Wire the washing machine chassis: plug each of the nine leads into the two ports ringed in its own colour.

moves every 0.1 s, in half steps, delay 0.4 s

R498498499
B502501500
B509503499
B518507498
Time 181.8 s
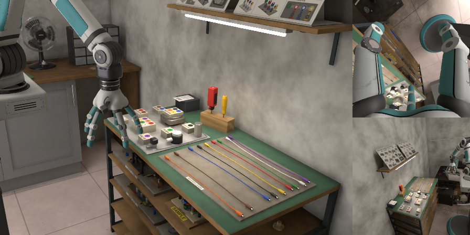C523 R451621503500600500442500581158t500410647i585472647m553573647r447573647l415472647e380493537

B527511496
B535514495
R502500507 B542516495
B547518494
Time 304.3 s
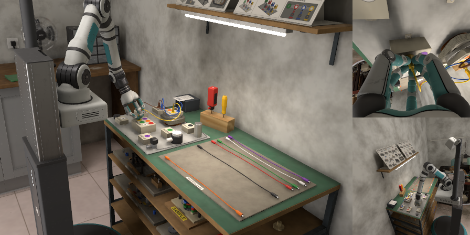C523 R452686698547586483582450472012t500485641i513496645m508511645r494512646l486500646e409539667

R499414497503500503500t500495504i506498501r495505501l494496501
R499394496506500508500t500497503i505498501m503504501r496504501l496496501
R502386494513500519500m502502501r497503501l497497501
R504386495521500528500t500499502i502499501m501502501
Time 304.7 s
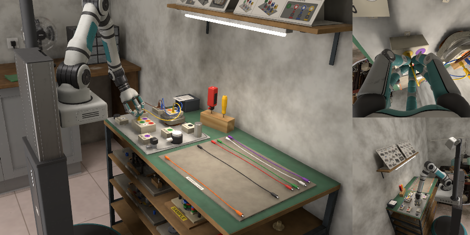C523 R451681698547586483582450472015t500483642i514496645m509512645r493513645l485499645e408537665

R509386492527502534500r499500500l499499500
R514388488528506538500
R530396478526508536500
R559416460523510528500
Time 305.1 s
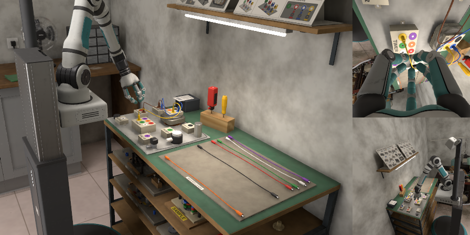C523 R451660698539592490586460469026t500479645i520494646m512516646r488517646l480494646e404525646

R584450441515514519500
R598494430506516513500
R601532427501518509500
R601550427502520507500
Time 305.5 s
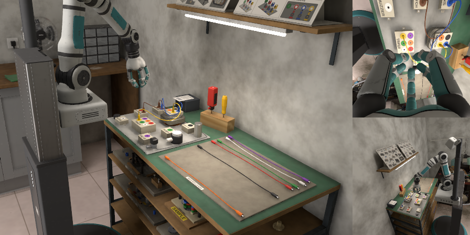C523 R455637695515599508591490460027t500479647i521493647m512517646r488517646l480494646e399518622

R601554427502520507500
R599556427501520509500
R596558428501520511500
R596562430500522513500
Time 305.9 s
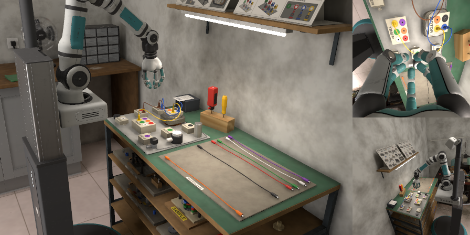C523 R475637681506599513586501449026t500479647i521493647m512517646r488517646l480494646e403519620

R593566431500520513500
R591572432501520511500
R586578435499518510500
R583582438499518510500
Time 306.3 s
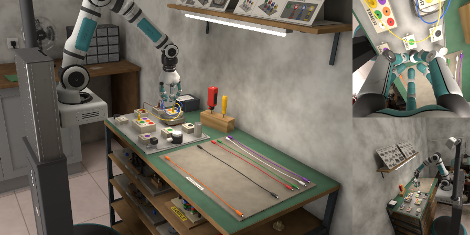C523 R496649666500599514577509436026t500479647i521493647m512517646r488517646l480494646e420523625

R580586441499516508500
R575586444498514506500
R568582450499510504500
R554568461499508502500
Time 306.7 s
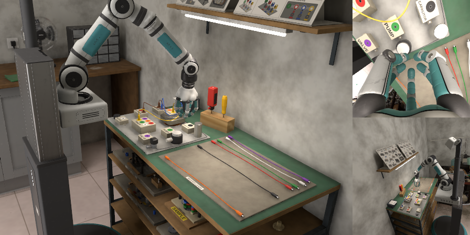C523 R515665652493599515566516426026t500479647i521493647m512517646r488517646l480494646e442534625

R538548472
R517522486
R503506497499500497500
hold
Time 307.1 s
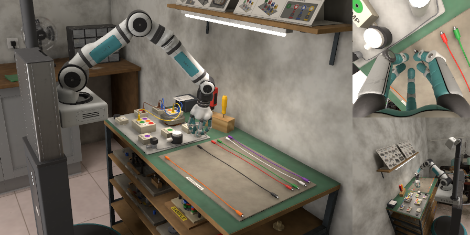C523 R531683641488598515558519421026t500479647i521493647m512517646r488517646l480494646e461551622

hold
hold
hold
R496498501
